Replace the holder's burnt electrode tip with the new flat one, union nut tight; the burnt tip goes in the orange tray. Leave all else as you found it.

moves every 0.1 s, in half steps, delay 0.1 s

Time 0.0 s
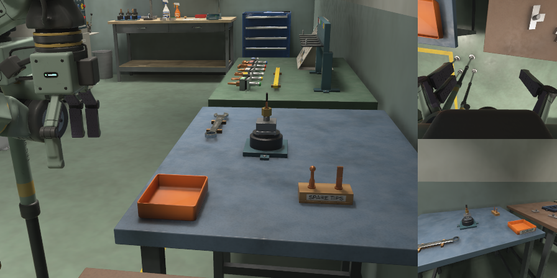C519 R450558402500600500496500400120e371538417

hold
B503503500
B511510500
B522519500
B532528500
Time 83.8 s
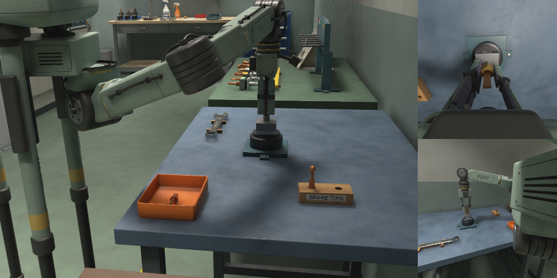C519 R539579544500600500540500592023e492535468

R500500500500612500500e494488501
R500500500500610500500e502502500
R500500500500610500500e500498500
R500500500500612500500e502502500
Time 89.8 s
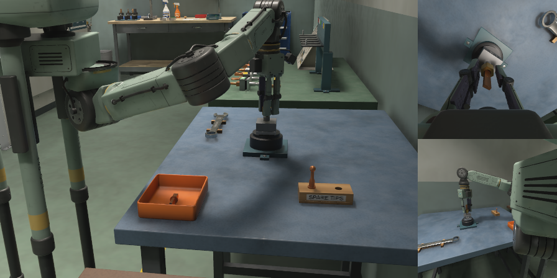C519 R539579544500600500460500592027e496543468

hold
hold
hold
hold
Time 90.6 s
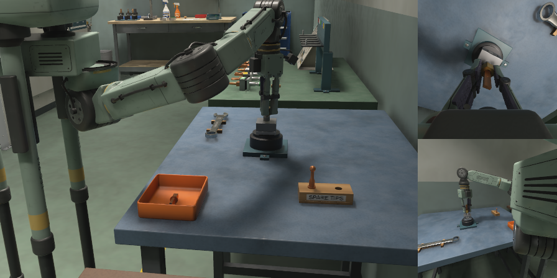C519 R539579544500600500488500599023e495540468

R500500500500614500500
R500500500500614500500
R500500500500612500500e493486502
R500500500500614500500
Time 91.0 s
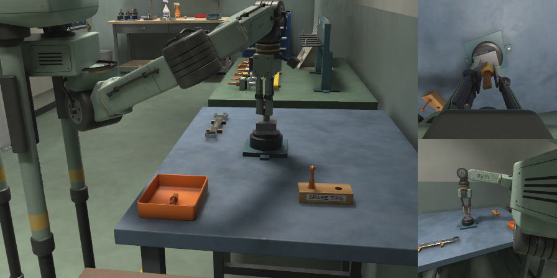C519 R539579544500600500562500578023e492534468

R500500500500614500500e502502500
R500500500500614500500
R500500500500612500500e504506501
R500500500500614500500
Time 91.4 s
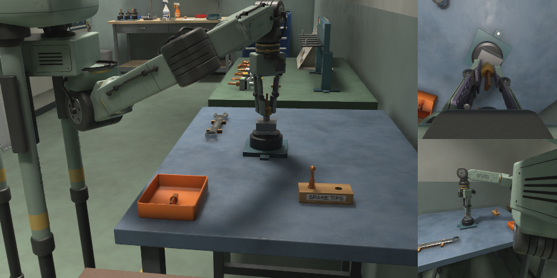C519 R539579544500600500600500509023e492534468

R500500500500612500500e502502500
R500500500500612500500
R500500500500614502500e504504501
R500500500500616500500
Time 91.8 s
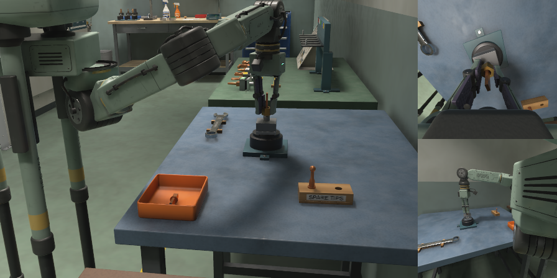C519 R539579544500600500577500436023e492533468

R500500500500614500500e504508499
R500500500500612500500
R500500500500612500500e504510499
R500500500500612500500
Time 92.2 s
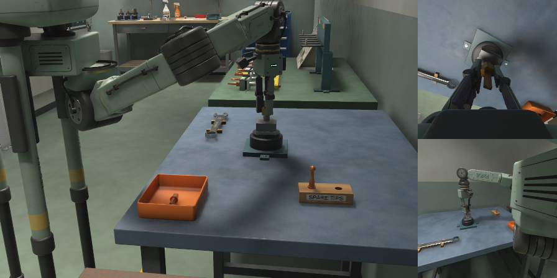C519 R539579544500600500507500400023e492533468

R500500500500612500500e502506499
R500500500500616500500
R500500500500614500500e502508499
R500500500500614500500
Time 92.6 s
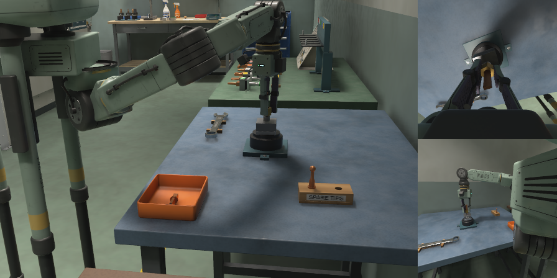C519 R539579544500600500434500425023e492533468

R500500500500614500500e504508499
R500500500500612500500
R500500500500606500500
R500500500500578500500
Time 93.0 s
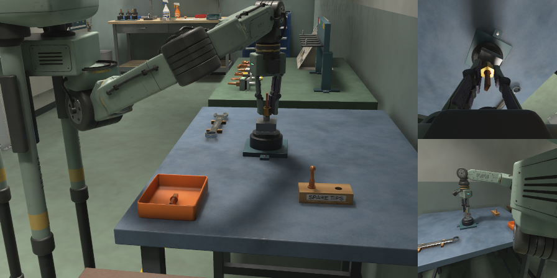C519 R539580544500600500400500493023e491532468

R500500500500540500510
R500500500500514500500
R500500500500504500500
hold
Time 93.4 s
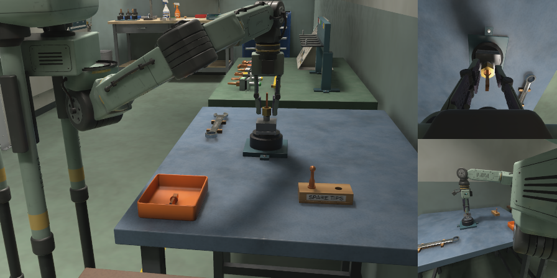C519 R539580544500600500401500512033e490530469

R500500500500492500500
R500500500500456500500
R500500500500416500500
R500500500500392500500e519540497
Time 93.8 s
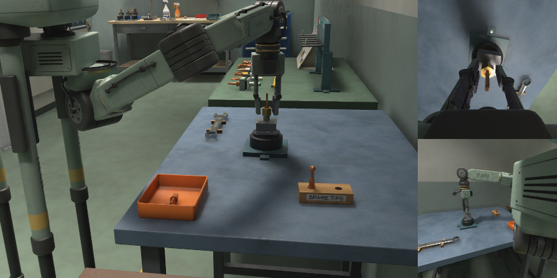C519 R539579544500600500402500482033e492534468

R500502500500388500500
R500500500500388500500e516536500
R500500500500388500500
R500500500500386500500e508514502
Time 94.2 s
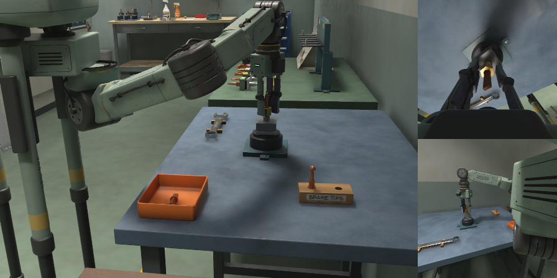C519 R539579544500600500444500417033e496542468

R500500500500388500500e500500500
R500500500498386500500e500500500
R500500500500388500500e500496502
R500500500500388500500e502504500
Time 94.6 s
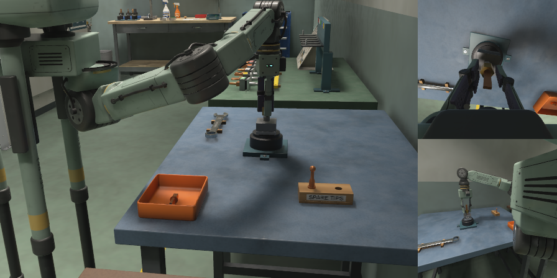C519 R539580544500600500520500402033e496542468

R500500498500388500500e498496500
R500500500500386500500e502504500
R500500500500386500500e498496500
R500500502500388500500e500500500
